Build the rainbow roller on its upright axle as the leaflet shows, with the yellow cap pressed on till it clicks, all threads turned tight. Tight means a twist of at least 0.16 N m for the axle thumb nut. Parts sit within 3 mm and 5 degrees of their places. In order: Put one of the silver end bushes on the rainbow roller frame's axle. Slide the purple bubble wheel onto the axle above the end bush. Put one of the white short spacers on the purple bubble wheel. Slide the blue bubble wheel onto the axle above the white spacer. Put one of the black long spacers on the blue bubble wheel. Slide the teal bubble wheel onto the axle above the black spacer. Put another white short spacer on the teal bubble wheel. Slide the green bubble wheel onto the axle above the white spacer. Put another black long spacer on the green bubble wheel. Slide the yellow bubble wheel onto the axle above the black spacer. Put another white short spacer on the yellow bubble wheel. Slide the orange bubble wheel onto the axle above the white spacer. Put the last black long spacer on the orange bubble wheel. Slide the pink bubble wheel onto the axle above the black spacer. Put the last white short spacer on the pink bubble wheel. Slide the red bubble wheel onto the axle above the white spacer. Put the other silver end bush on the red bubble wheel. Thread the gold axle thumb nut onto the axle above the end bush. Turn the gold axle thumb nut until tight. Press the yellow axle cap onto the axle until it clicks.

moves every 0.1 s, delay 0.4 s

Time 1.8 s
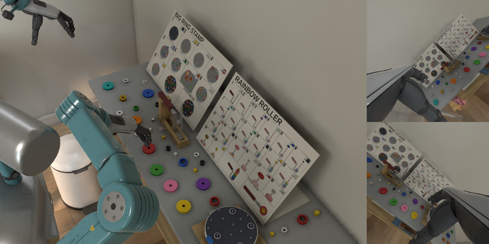C546 R463718429500600500591500541096t515488623i521606624m504606625e476676355 L400693520500600500409500459096t515512623i521394624m504394625e329696501

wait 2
R500501500e500498500 L500501500e499500501
Re500496499 Le498499502
Re500494499 Le497498503
Re500493499 Le496497504
R501501500e500491499 L501501500e496497504
Re500490499 Le496497505
Re499489499 Le495497505
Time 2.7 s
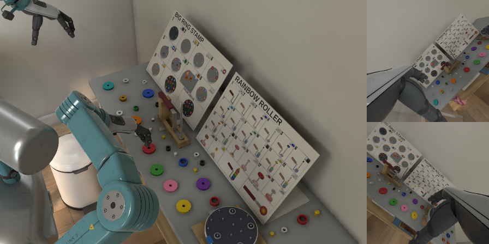C546 R463718429500600500591500541096t515488623i521606624m504606625e476675355 L400693520500600500409500459096t515512623i521394624m504394625e328695501

R500501500e499488499 Le495496504
Re499488500 Le495495503
Re499488500 Le494494502
Re499488500 Le492491500
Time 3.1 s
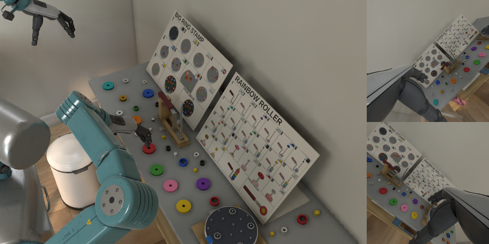C546 R463718429500600500591500541096t515488623i521606624m504606625e476670354 L400693520500600500409500459096t515512623i521394624m504394625e326694503

R500500500e499487500 Le490487497
Re498487501 Le488484494
Re499488501 Le488483493
R500500500e499488501 L500500500e489484494
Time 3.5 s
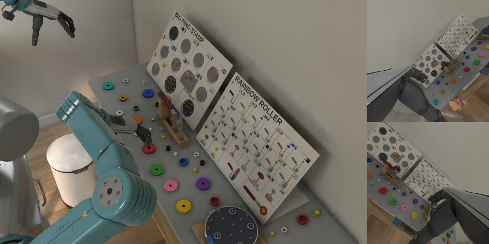C546 R463718429500600500591500541096t515488623i521606624m504606625e475665354 L400693520500600500409500459096t515512623i521394624m504394625e323691504

Re499490501 L499499500e491485495
Re499492501 L499499500e493488495
R500499500e499494500 Le495490496
Re499495500 Le497493498
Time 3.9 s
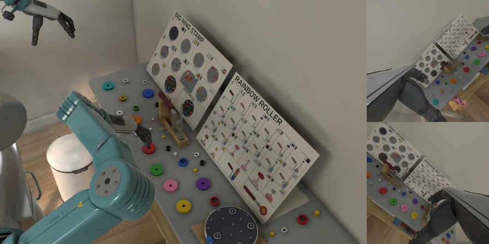C546 R463718429500600500591500541096t515488623i521606624m504606625e475661355 L400693520500600500409500459096t515512623i521394624m504394625e319686502

L500499500
hold
hold
hold
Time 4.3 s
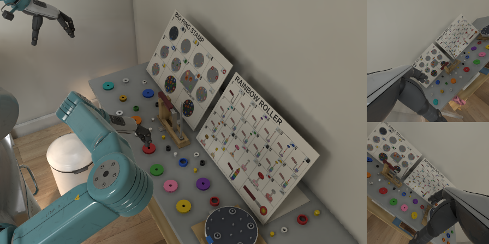C546 R463718429500600500591500541096t515488623i521606624m504606625e474657355 L400693520500600500409500459096t515512623i521394624m504394625e316680500

B501500502
B507502510
B516504523
B526507536
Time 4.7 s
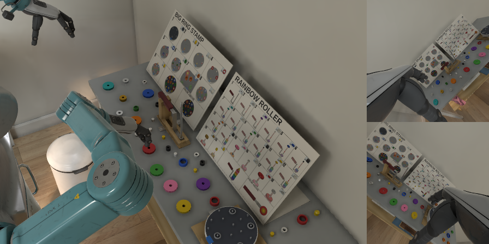C546 R463718429500600500591500541096t515488623i521606624m504606625e474656355 L400693520500600500409500459096t515512623i521394624m504394625e316680500

B534510549
B541512559
B546514565
B548515569
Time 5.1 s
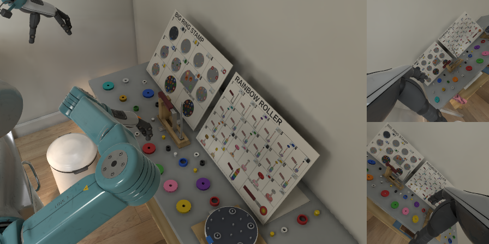C546 R465718439500600500588500547096t515488623i521606624m504606625e481656366 L396693526500600500412500453096t515512623i521394624m504394625e313680500

B549515570
B547515569
B543514564
B538512556
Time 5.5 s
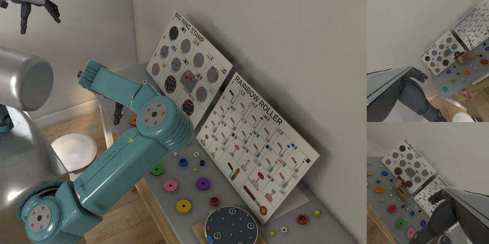C546 R467718471500600500577500564096t515488623i521606624m504606625e497656402 L382693542500600500423500436096t515512623i521394624m504394625e306680500

B531509545
B523506533
B514503519
hold
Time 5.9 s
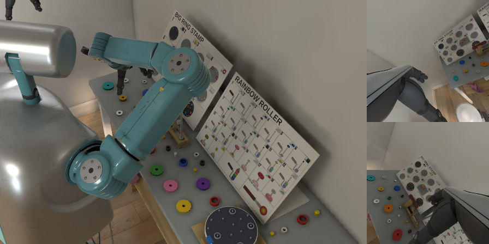C546 R462718503500600500563500578096t515488623i521606624m504606625e505656441 L365693555500600500437500422096t515512623i521394624m504394625e298680499

hold
hold
hold
hold
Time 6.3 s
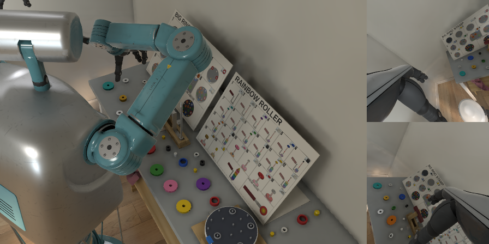C546 R459718513500600500558500582096t515488623i521606624m504606625e506656454 L358693559500600500443500418096t515512623i521394624m504394625e296680498

hold
Ri499500500m500490500
Ri497500500m500466493
Ri495500500m501445471
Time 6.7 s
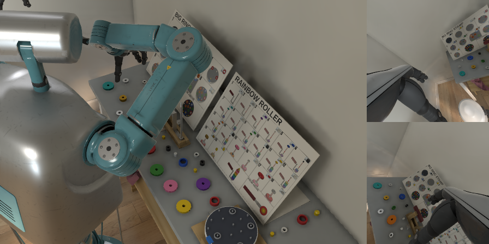C546 R459718512500600500558500582096t515488623i521606624m504606625e506656454 L359693559500600500442500418096t515512623i521394624m504394625e296680498

Ri495500500m502449457
Rm502471460
hold
Rm500497491
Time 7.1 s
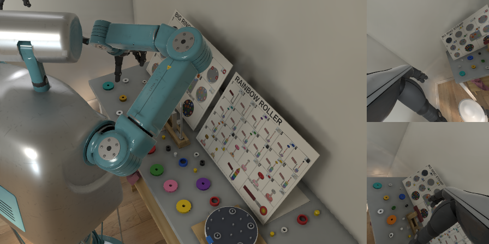C546 R459718512500600500558500582086t515488623i518606624m504573618e506656454 L359693559500600500442500418096t515512623i521394624m504394625e296680498

Rm500500495
Rm500500496
hold
hold
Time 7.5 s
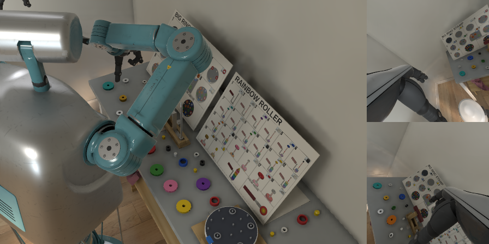C546 R459718512500600500558500582072t515488623i515605624m506544579e506656454 L359693559500600500442500418096t515512623i521394624m504394625e296680498

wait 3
R498508503500497501500t500504501i500491502
R495519507500493502500t500509502i500485502
R493530512501489504500t500511501i500484497
R491538515501487506500t500512500i500488493
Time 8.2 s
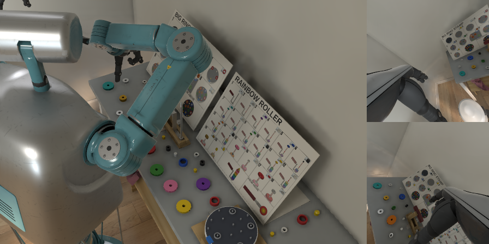C546 R459718512500600500558500582072t515488623i515605624m506544574e506656454 L359693559500600500442500418096t515512623i521394624m504394625e296680498

R490543517501485506500t500510496i500490486e508532510
R489544518502484506500t500510491i501489486e506532510
R488545517502484506500t500513483i501490489e504534509
R488545517502484507500i501490495e505537507
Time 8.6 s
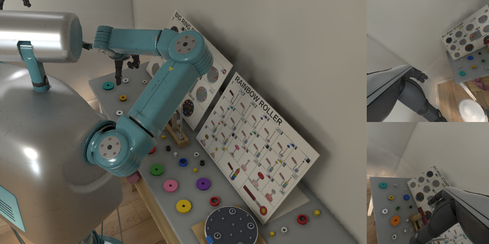C546 R456728516496600500547502588054t515497625i515589624m506544574e509665457 L358693559500600500442500418096t515512623i521394624m504394625e296680498

R489545517501484507500t501511490i500498499e503536506
R490545518501484506500t501510496i500496500e498535507
R489544518502484506500t500504499i501495498m500500499e496535506
R489544518502484507500t500500499i500497500m501500500e493535506
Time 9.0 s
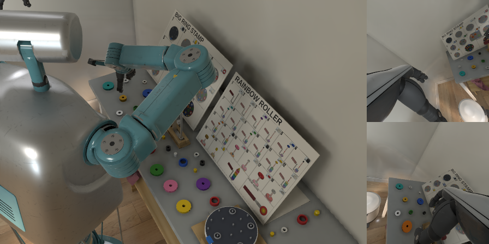C546 R452744523488599500528503596035t516510616i516576609m506544574e510676461 L358693559500600500442500418096t515512623i521394624m504394625e296680498

R489545518502484507500t500501500m500500501e489533507
R490545517502485506500m500500501e484529509
R492541513502488505500t501503500e484528507
R495535509501491504500e488531502
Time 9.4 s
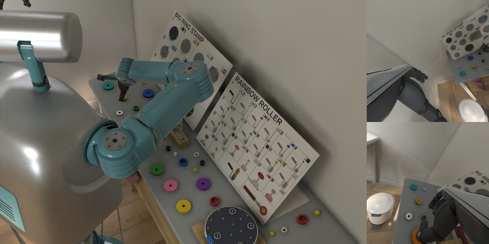C546 R446766531478598497501504600020t516522607i517569607m506544574e509695464 L359693559500600500442500418096t515512623i521394624m504394625e296679498

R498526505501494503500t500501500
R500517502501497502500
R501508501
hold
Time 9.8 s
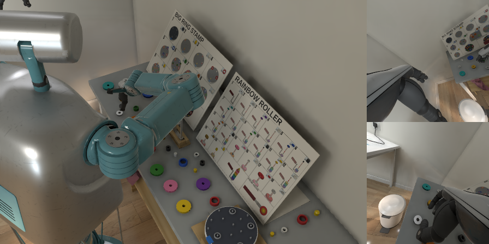C546 R442784537472596493481501598019t517523607i517570608m506543575e502707467 L358693559500600500442500418096t515512623i521394624m504394625e296680498

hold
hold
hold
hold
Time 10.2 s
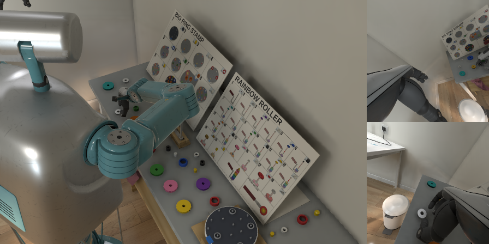C546 R442791538470595492476500597018t517524607i517570608m506543575e501712467 L358693559500600500442500418096t515512623i521394624m504394625e296680498

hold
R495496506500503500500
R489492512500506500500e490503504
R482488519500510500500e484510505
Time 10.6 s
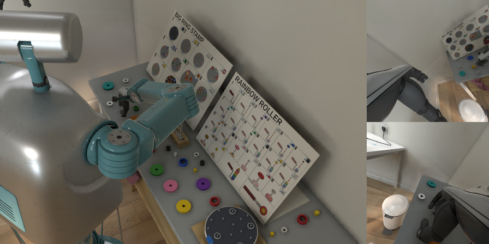C546 R442791538470595493476500597018t517524607i517570608m506543575e501712467 L359693559500600500442500418096t515512623i521394624m504394625e296680498

R479488523500513499500e479516505
R483496520500513499500e478519504
R488506514501511500500e480520501
R493511507501507500500e486518498
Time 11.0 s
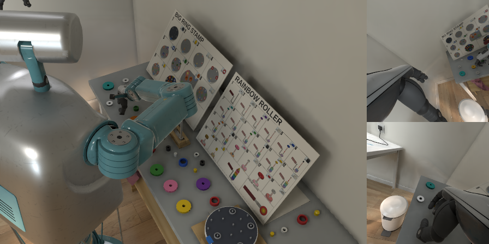C546 R440789541469595494481500598018t517524607i517570608m506543575e499712468 L359693559500600500442500418096t515512623i521394624m504394625e296680498

R497512503500504500500e491514497
R500508501e496508498
hold
hold
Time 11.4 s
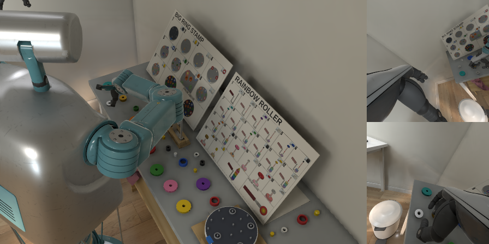C546 R432788550469595500500500600018t517524607i517570608m506543575e489721470 L359693559500600500442500418096t515512623i521394624m504394625e296680498

hold
hold
R496503504
R492506507e485507501
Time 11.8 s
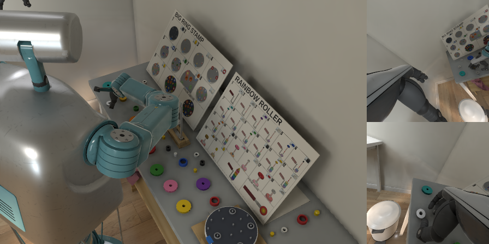C546 R432790550469595500502500600018t517524607i517570608m506543575e488723469 L359693559500600500442500418096t515512623i521394624m504394625e296680498

R492509504e486511499
R495511501e490511497
R497512500e491511497
R497511500e492510497
R498507500
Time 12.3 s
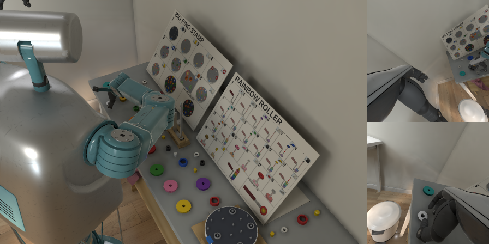C546 R429793552469595500502501600018t517524607i517570608m506543575e483726469 L358693559500600500442500418096t515512623i521394624m504394625e296680498

hold
hold
R500503500
R500504500i500501500
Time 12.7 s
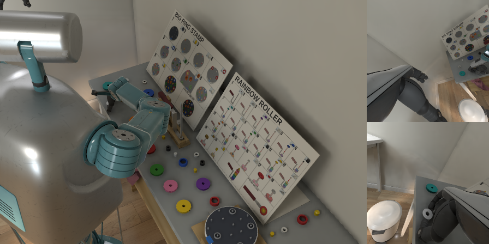C546 R428797552469595500502500600018t517524606i517570608m506543575e480729468 L358693559500600500442500418096t515512623i521394624m504394625e296680498

hold
hold
Rt500502500i500498500e498505497
Rt501505500i501496500
R501503500
